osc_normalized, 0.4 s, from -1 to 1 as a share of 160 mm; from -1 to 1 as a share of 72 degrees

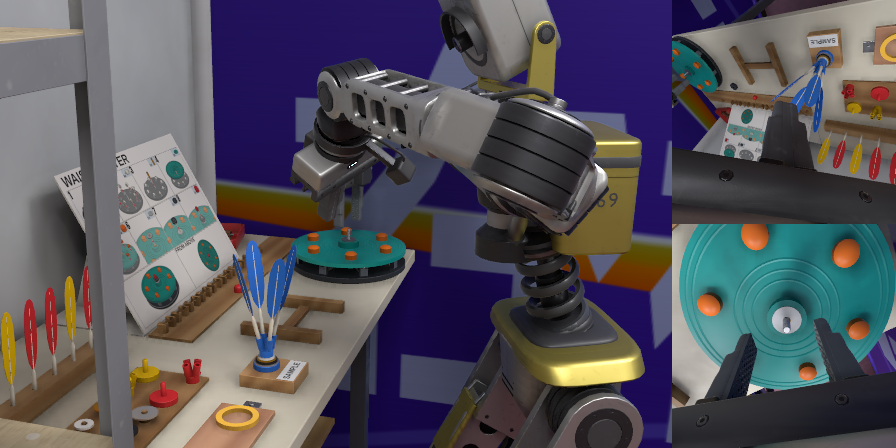R 207 -519 103, 0 0 -100, -65 -76 0, 54. L 310 99 291, 6 -57 -82, 77 55 -33, 0. Base. Camera 416 1164 582, -10 -95 -28, -99 11 1

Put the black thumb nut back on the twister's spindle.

[0.379, 0.246, -0.056, -0.001, 0.000, 0.516, 0.06, 0.000, 0.000, 0.000, 0.000, 0.000, 0.000, 1.00, 0.000, 0.000, 0.000]
